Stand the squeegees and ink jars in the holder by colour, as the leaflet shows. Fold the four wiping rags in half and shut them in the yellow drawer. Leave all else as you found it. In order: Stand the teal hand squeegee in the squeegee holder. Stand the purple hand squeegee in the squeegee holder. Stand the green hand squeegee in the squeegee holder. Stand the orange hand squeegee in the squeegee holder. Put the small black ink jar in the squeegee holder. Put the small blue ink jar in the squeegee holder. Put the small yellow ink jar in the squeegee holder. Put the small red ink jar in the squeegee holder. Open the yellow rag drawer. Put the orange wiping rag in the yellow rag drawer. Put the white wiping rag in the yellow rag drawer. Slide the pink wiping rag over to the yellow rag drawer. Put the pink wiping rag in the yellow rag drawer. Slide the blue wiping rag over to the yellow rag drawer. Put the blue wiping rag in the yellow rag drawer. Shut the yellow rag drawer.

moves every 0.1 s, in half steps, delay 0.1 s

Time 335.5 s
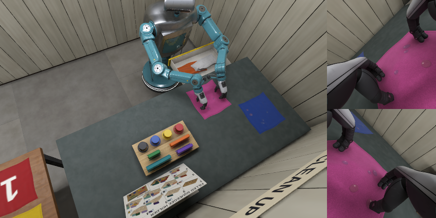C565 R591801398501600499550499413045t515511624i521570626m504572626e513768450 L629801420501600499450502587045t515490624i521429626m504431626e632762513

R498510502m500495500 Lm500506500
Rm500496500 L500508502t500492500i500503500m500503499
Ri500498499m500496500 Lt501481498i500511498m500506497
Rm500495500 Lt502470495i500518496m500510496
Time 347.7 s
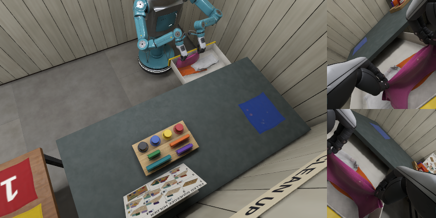C565 R561801502500600500548500412000t518539623i520552625m505542623e481779515 L599801523500600500452500588000t518463624i521450626m504458623e633770600

R510520484 L510518484
R510520484e500498500 L508520485
R508520485 L510520484
R508518485 L508516485
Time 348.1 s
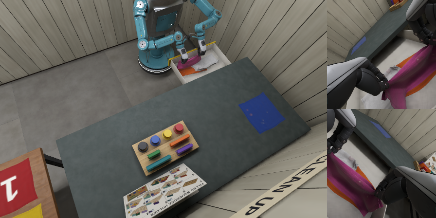C565 R563806499500600500548500412000t518539623i520552625m505542623e481780516 L601805520500600500452500588000t518463624i521450626m504458623e633771600

R506516489 L506514487
R505510493 L505510491
R503506495 L503504495
R502502498 L500502498
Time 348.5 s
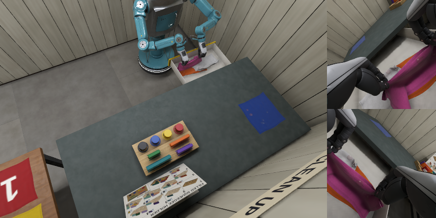C565 R564808497500600500548500412000t518539623i520552625m505542623e481780516 L602808518500600500452500588000t518463624i521450626m504458623e632772599

hold
L500500500
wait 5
L500500498
hold
hold
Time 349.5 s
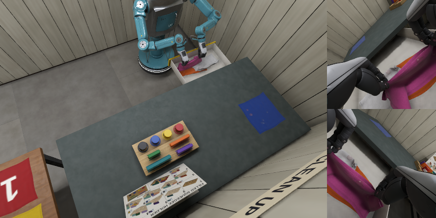C565 R564809497500600500548500412000t518539623i520552625m505542623e481780516 L602808517500600500452500588000t518463624i521450626m504458623e632772599

hold
R502502498 L502500498
R503504495 L503502495
R505508491 L507506491
R506510487 L510508486
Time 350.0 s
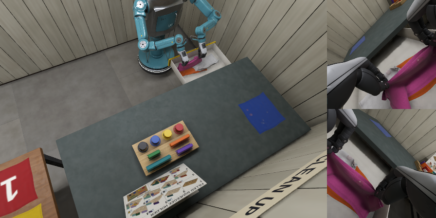C565 R564809496500600500548500412000t518539623i520552625m505542623e481780516 L602808517500600500452500588000t518463624i521450626m504458623e631772599

R507514483 L511512482500498500500
R509516480 L513512478
R511518478 L515514477
R513518478 L515514477
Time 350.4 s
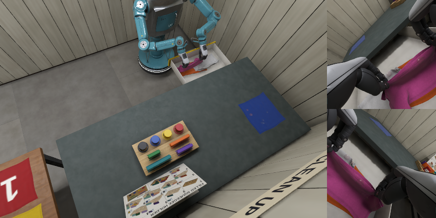C565 R566812493500600500548500412000t518539623i520552625m505542623e482781516 L605810513500600500451500587000t518463624i521450626m504458623e630773597

R511518480 L515516477
R511518480 L513516478
R511518480 L511516478
R511518480 L511518478
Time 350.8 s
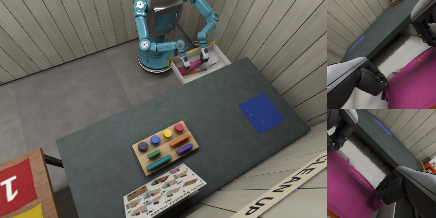C565 R568816488500600500548500412000t518539623i520552625m505542623e485781517 L608814508500600500451500587000t518463624i521450626m504458623e628773595

R509520482 L513518480
R509520482 L513518480
R509522482 L511520480
R510522484 L509520482e492498491
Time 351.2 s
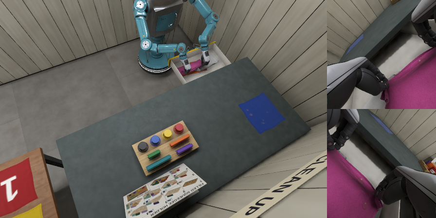C565 R570820484500600500548500413000t518539623i520552625m505542623e487781518 L610817504500600500451500587000t518463624i521450626m504458623e626774593

R508520487 L508520485
R506516489 L508516487
R503512491 L505512491
R503506495 L503506495
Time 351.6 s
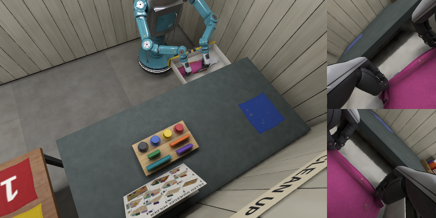C565 R572824481500600500548500413000t518539623i520552625m505542623e489782519 L612822500500600500451500587000t518463624i521450626m504458623e624774591

R502502498
hold
L500500500
hold
Lt500474489
Rt500516494i500486494m500500499 Lt499480492i499514493m501500499
Rt498506499i501497498m499508502 Lt498491498i500501499m500491502
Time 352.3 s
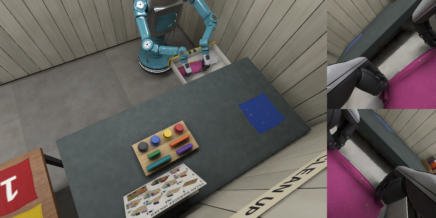C565 R573825480500600500549500413000t518539623i520552625m505542623e489782519 L612822500500600500451500587000t518463624i521450626m504458623e624775591

Rt497498502i501504500m499514503 Lt497500500i500494500m500486502
Rt496496502i499505500m499515503 Lt496502501i499493500m500486502
Rt497495501i499505500 Li499495499m500490501
Rt499497500i500503500m500504500 Lm500496501
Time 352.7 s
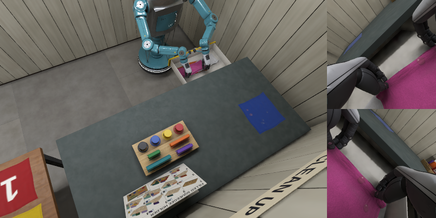C565 R572825480500600500548500413004t516538624i521556625m504556625e489782519 L612822500500600500451500587004t516463624i521444626m504444625e624775591

Rt500499500 Li500499500
Rt500497500i500502500m500502500 Lt500503500i500498500m500498500
Ri500503500 Li500498500
Rm500502500 L500500498m500498500
R502500500
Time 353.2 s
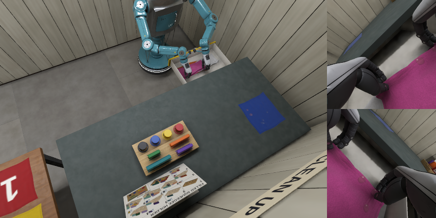C565 R572825480500600500548500413010t515534624i521559625m504560625e489782519 L612822500500600500451500587010t515466625i521441625m504441625e624775591

Rt500497500i500503500m500503500 Lt500502500i500498500m500497500
R500500498t500496500i500503500m500504500 Lt500504500i500496500m500496500
R500500498m500503500 L502500500
hold
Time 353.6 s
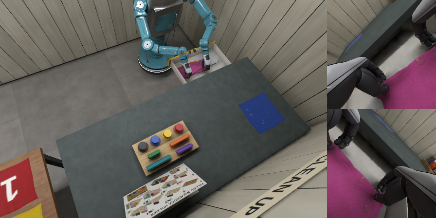C565 R573825480500600500549500413016t515531624i521562625m504562625e490782519 L612822499500600500451500587015t515468625i521438625m504438625e624774591

Rt501498500i500503500m500502500 Lt500502500i500498500m500498500
Rt501497500m500503500 L500500498t500503500i500498500m500497500
R502500498i500503500 Lm500498500
R501500496t500497500i500503500m500503500 L501498496t501503500i500497500m500497500
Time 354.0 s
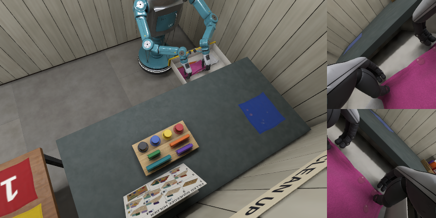C565 R573825480500600500548500413022t515529624i521565625m504565625e490782519 L613822499500600500451500587021t515471624i521435625m504435625e624774591

R503498495 L503498495
R505496493t500497500i500503500m500503500 L503496493t500503500i500496500m500497500
R505494491 L505496491t500502500i500498500
R505494491t500496500i500504500m500504500 L507494491t500504500i500496500m500496500
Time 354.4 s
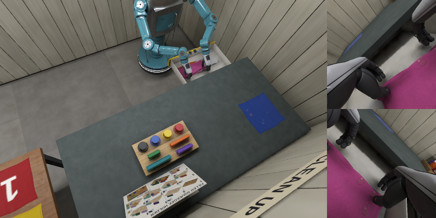C565 R573825479500600500549500413028t515526624i521568625m504568625e491781519 L613822498500600500451500587027t515474625i521432625m504432625e623774590

R505494491i500502500m500502500 L507492491t500502500i500498500m500498500
R505488493t500495500i500504500m500504500 L505490493t500505500i500496500m500496500
R501484496t500497500i500502500m500502500 L501486496t500502500i500498500m500498500
R500478500t500495500i500505500m500505500 L500480498t500505500i500495500m500495500
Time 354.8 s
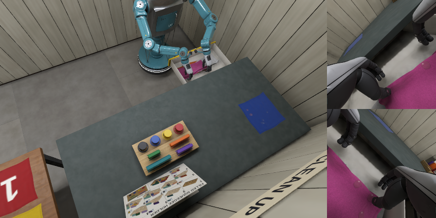C565 R574823477500600500548500413035t515522624i521572625m504572625e492780519 L614820496500600500451500587034t515477624i521428625m504428625e622773589

R498472502t500498500i500502500m500502500 L498472500t500502500i500498500m500498500
R497468505t500495500i500505500m500505500e494484489 L497468505t500505500i500495500m500495500
R497464507t500498500i500502500m500502500 L497466509t500502500i500499500m500498500
R496458511t500496500i500504500m500504500 L498462512500500498500t500505500i500496500m500496500
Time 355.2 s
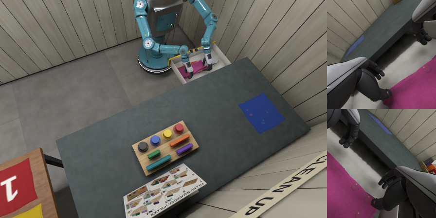C565 R574817478500600500549500413043t515518624i521576625m504576625e492778517 L614815497500600500451500587042t515481624i521424625m504424625e623771589

R497452517498500498500i500502500m500502500 L497454519498500498500t500502500i500498500m500499500
R496442523495500497500t500496500i500504500m500504500 L494446527496500499500t500505500i500496500m500496500e525478516
R494434527495500497500t500498500i500502500m500502500 L495440533495500497500t500502500i500498500m500498500
R493430530495500497500t500497500i500503500m500503500 L494436539495500497500t500504500i500496500m500496500
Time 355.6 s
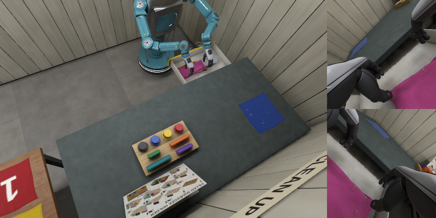C565 R573807481501600498548498413051t515514624i521579625m504580625e490775516 L613805500501600498451502587049t515485624i521421625m504421625e627768591

R493432530493500497500i500502500 L494436539495500497500
R492436528 L496442535495500497500
R494446523496500499500 L497452531
R497462517 L497466521498500498500
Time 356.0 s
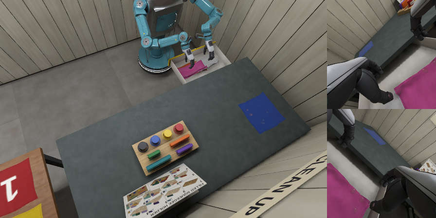C565 R572792487504600494548493413056t515512624i521582625m504582625e489771514 L612792508504600494452507587056t514489624i521417625m504417625e632764596

R500478510 L498480512
R501490504500500500500 L499492504
L500498502
R500500500
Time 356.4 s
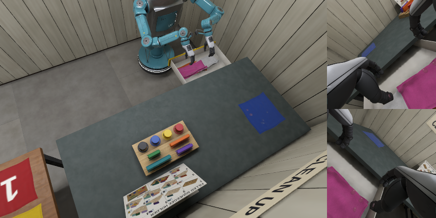C565 R571787489504600492548491413056t515511624i521582625m504582625e490769513 L612787511505600492452509587057t514489624i521417625m504417625e634762597

hold
B501500500
B506503501
B515508501
B525513502
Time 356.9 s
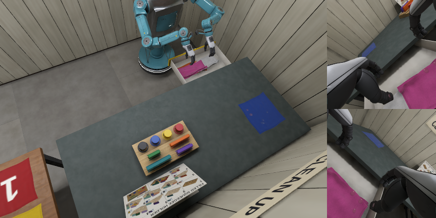C565 R573786488504600492548491413056t515511624i521582625m504582625e491769513 L613786511505600493451509587057t514489624i521417625m504417625e635762597

B535518503
B543523504
B549527505
B553529506
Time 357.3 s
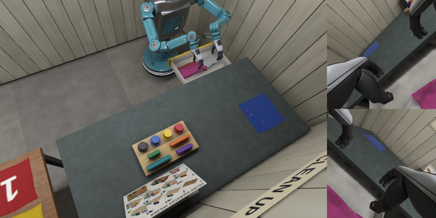C565 R590787479504600492549491413056t515511624i521582625m504582625e505769504 L630787502505600493451509587057t514489624i521417625m504417625e649762589

B555530506
B556530505
B554529505
B551527505
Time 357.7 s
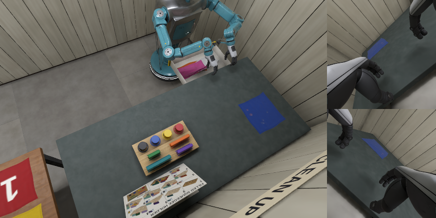C565 R617787465504600493551491414056t515511624i521582625m504582625e531769489 L656787489505600493449509586057t514489624i521417625m504417625e673762576

B545524504
B538520503
B530516503
B520511502
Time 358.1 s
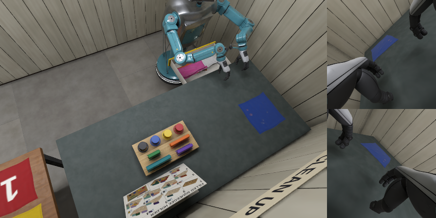C565 R637787455504600493552492415056t515511624i521582625m504582625e553769476 L677787479505600493448508585057t514489624i521417625m504417625e693762566

B510505501
hold
hold
hold
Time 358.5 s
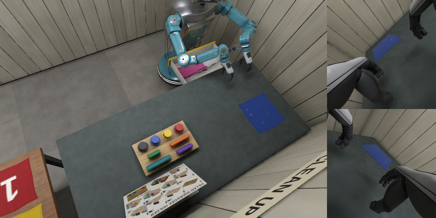C565 R641787453504600493552491415056t515511624i521582625m504582625e559769473 L681787477505600493448509585057t514489624i521417625m504417625e699762563

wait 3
Lt501500500i500499500
Lt519491501i501488499m500494501
Lt545468492i502471494m500477501
Lt554445476i504453482m500454494
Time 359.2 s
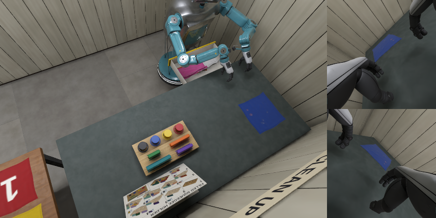C565 R641787453505600493552491415056t515511624i521582625m504582625e559769473 L681787477505600493448509585057t518488625i521415625m504416626e699762563

Lt535430459i504456478m501442480
Lt500433454i503472482m501452475
Lt484455468i502488490m501479487
Lt486478484i501493493m500490491
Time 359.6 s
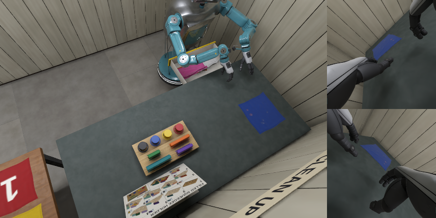C565 R641787453505600493552491415056t515511624i521582625m504582625e559769473 L681787477505600493448509585043t573418589i525364605m504356611e699762563

Lt493494497i501495494
Rt501500500i500501500 Lt496499501m500497496
Rt519505501i500512499m500506501 Lt497499501
Rt544530493i502533493m500525501
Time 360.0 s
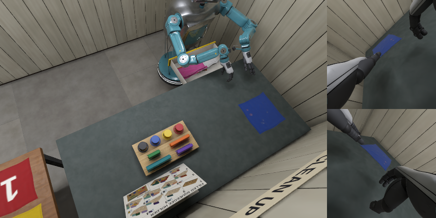C565 R641787453505600493552491415056t515511624i521583625m504582625e559769473 L681787477505600493448509585030t558397574i527357598m504347603e699762563

Rt554555477i504546484m500549493
Rt536572459i504543479m500555484
Rt498569455i503528481m501541481 Lt501500500
Rt486544469i502515486m501519487
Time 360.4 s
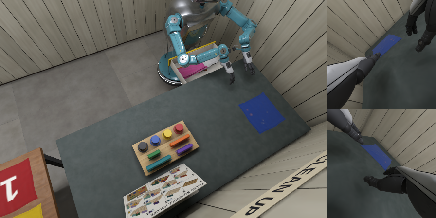C565 R641787453505600493552491415055t573558606i525627612m504628621e559769473 L681787477505600493448509585029t556396575i527357597m504347602e699762563

Rt489520485m500509492
Rt494507495i501504495m500507492 Lt497499500
Rt495503500
R503504493t496502500 L503504493
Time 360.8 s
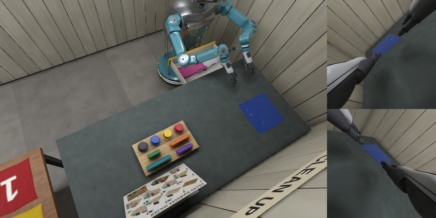C565 R641787453505600493552491415030t561602575i526642598m504650606e559769473 L681787477505600493448509585030t557396574i527357597m504347602e699762563

R508508487498498498500 L510508486498502498500t501500500
R516516475495494497500t499501499 L518516473496504499500
R522522462495490497500 L526522461495506497500
R528530451495490495500t500500499 L532526450493508497500t501500500
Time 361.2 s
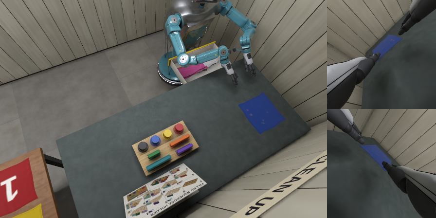C565 R643788450506599491553489416030t557603575i527643597m504653602e559769473 L683788474505599491449510585029t555396574i527357597m504347602e699763563

R531532444493488495500t501500500 L537530443491508497500
R533534442493488495500t499500500 L539532441491508497500
R533534442493488493500t499500500 L539532441491508495500t497499500
R533534442493488493500 L539532441491508495500
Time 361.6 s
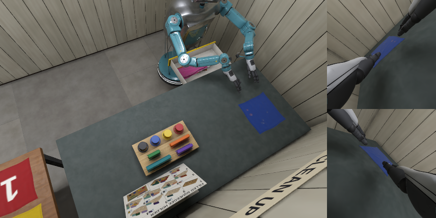C565 R650795438509599488560485422030t557604574i527643597m504653602e561770474 L690795462507599487454515588030t557397574i527357597m504347602e695765559

R531534444493488493500 L539532443491506495500
R528532451493490493500 L536532447491506497500t501500500e475498472
R525530457495492495500 L531530454493506497500
R522526464495494497500 L526526461495504497500
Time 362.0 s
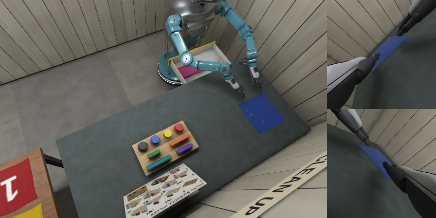C565 R656802427514598485566479428029t555604574i527643597m504653602e565770476 L699802450508598481459521589029t554396574i527357597m504347602e690766553

R519526467 L523528466496502499500t501500500
R516524471498498498500 L519526470496502499500
R513522478498498498500 L517524477
R508520485 L510520484t497499500
